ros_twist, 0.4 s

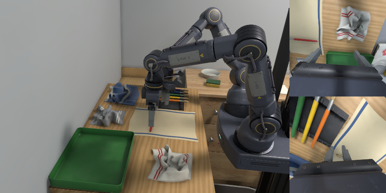R 453 -117 59, 0 0 -100, -60 80 0, 27. L 486 224 174, 0 0 -100, 0 100 0, 110. Base. Camera 418 1105 706, 10 -88 -46, -99 -13 2

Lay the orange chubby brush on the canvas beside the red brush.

right_twist: {linear: {x: -0.037, y: -0.080, z: 0.005}, angular: {x: 0.00, y: 0.00, z: -0.65}}
right_gripper: {position: 0.027}
left_twist: {linear: {x: 0.000, y: 0.000, z: 0.000}, angular: {x: 0.00, y: 0.00, z: 0.00}}
left_gripper: {position: 0.110}
cmd_vel: {linear: {x: 0.000, y: 0.000}, angular: {z: 0.000}}
